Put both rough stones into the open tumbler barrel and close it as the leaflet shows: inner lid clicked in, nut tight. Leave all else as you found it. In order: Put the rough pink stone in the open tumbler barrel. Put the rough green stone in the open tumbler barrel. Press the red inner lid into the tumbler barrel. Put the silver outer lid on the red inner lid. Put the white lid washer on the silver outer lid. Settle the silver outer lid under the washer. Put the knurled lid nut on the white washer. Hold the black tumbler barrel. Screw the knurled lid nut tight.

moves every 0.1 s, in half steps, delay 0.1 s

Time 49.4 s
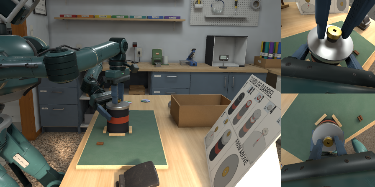C513 R480567494500600500467500406034e447523427 L480581491566543438432501427088e438538598

R498500500500392502500
R500500500500406502500
R500500500500428500500
R500498500500458500500
hold
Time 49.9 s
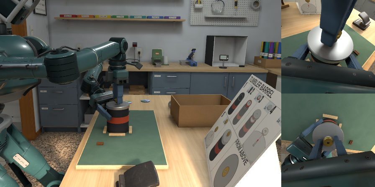C513 R480567494500600500546500411034e447524428 L480581491566543438432501427088e438538598

R500500500
hold
R500500500500504500486
R500500500500526500500
R500500500500554500500
R500500500500582498500e498490498
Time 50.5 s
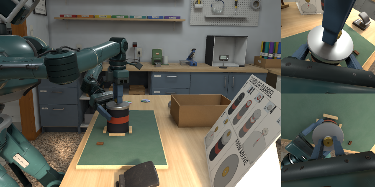C513 R480567494500600500542500409026e447524428 L480581491566543438432501427088e438538598

R500500500500602498500
R500500500500610500500
R500500500500612500500
R500500500500612500500
R500500500500612500500
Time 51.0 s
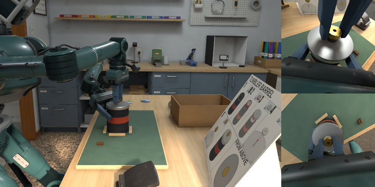C513 R480567494500600500457500410026e447523427 L480581491566543438432501427088e438539598

R500500500498612500500
R500500500498612500500
R500500500500612500500
R500500500500612500500
R502500500500610500500
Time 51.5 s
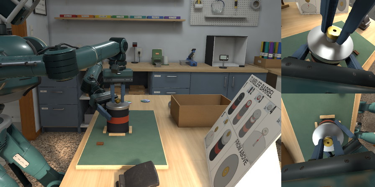C513 R480567494500600500401500488026e447522427 L480581491566543438432501427088e438538598

R502500500498612500500
R502500500498612498500
R502500500498612498500
R502500500500612498500e498490498
R502500500500612498500
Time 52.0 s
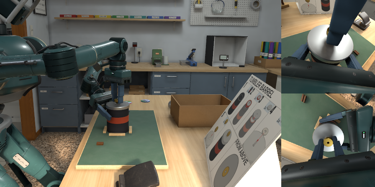C513 R480567494500600500445500584026e447520427 L480581491566543438432500427088e438538598

R502500500498612500500
R502500500498612500500
R502500498498610500500
R502500498498612498500
R502500498498614500500
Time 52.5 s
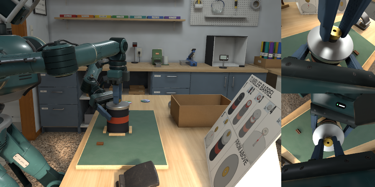C513 R480567494500600500531500595026e447519427 L480581491566543438432500427088e438538598

R502500498498612500500
R502500498498612500500e498486502
R502500498498608500500
R502500498498594500500
R502500498500570500510
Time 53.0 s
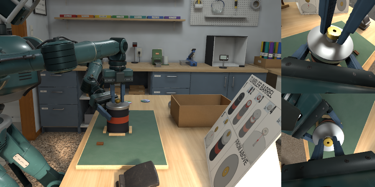C513 R480567494500600500597500524026e446517427 L480581491566543438432501427088e438539598

R500500498500516500508
R500500498500460500500
R500500498500420500500
R500500498500398500500
R502500498500388500500
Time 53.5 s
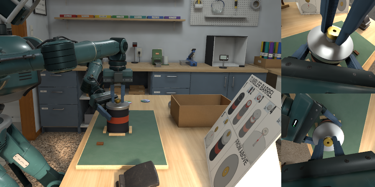C513 R480567494500600500597500524026e446517427 L480581491566543438432501427088e438539598

R500500500500388500500
R500500500500390500500
R500500500500388500500
R500500500500388500500
R498500502502388500500
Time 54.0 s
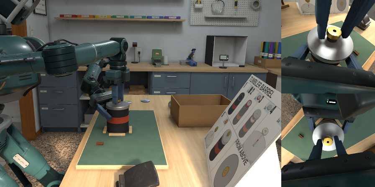C513 R480567494500600500522500598034e447519427 L480581491566543438432501427088e438539598

R498500500502388500500
R500500500500388500500
R500500500500388500500
R500500500500388500500
R500500500500390500500
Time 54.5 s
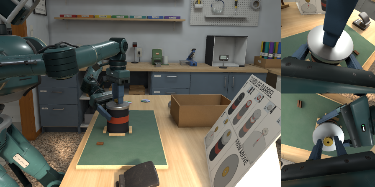C513 R480567494500600500436500577034e447521427 L480581491566543438432501427088e438539598

R500500500500390500500e500498500
R500500500500388500500
R500500500502388500500
R500500500502388502500
R500500500500388500500
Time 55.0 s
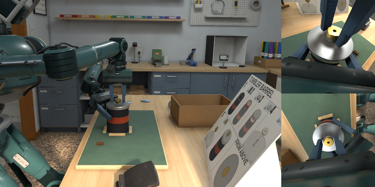C513 R480567494500600500401500487034e447522427 L480581491566543438432501427088e438538598

R500500500500388500500
R498500500500388500500
R500500500500390500500
R500500500500388500500
R500500500500388500500
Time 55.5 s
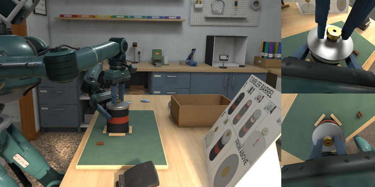C513 R480567494500600500458500409034e447523427 L480581491566543438432501427088e438538598

R500500500500392500500
R500500500500406500500
R500500500500428502500
R500500500500458502500 L500500500
R498500500500484500500
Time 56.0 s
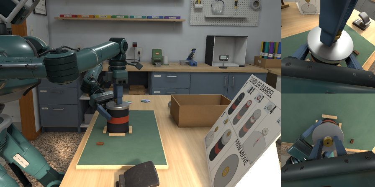C513 R480567494500600500546500411034e447524428 L480581491566543438432500427088e438538598

hold
hold
R502500500500528500487
R502500500500558500500
R500500500500584500500
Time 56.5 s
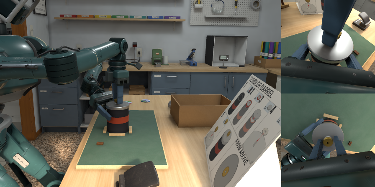C513 R480567494500600500543500410028e447524427 L480581491566543438432501427088e438538598

R500500500500602500500
R500500500500610500500
R500500500500610500494e498490498
R500500500498612500500
R500500500498612500500
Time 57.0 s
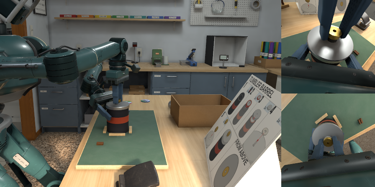C513 R480567494500600500449500414025e447522427 L480581491566543438432500427088e438538598

R500500500498612500500
R500500500500610500500
R500500500500612500500
R502500500500612500500
R502500500498612500500
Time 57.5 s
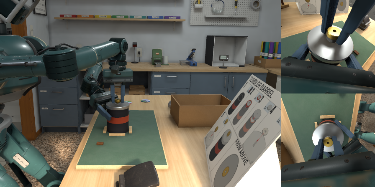C513 R480567494500600500401500488025e447522427 L480581491566543438432500427088e438538598

R502500500498612500500
R502500500500612498500
R502500500500612498500
R502500500498614498500e498488500
R502500500498614500500
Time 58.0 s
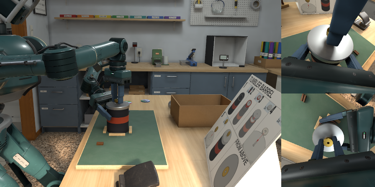C513 R480567494500600501436499577025e447521427 L480581491566543438432500427088e438538598

R502500500498612500500
R502500498498610500500
R502500498498610500500
R502500498498612500500
R502500498498612500500
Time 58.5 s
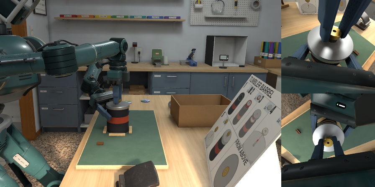C513 R480567494500600501541500591025e447519427 L480581491566543438432500427088e438538598

R502500498498612500500
R502500498498612500500
R502500498498610500500
R502500498498594500500
R502500498498570500510
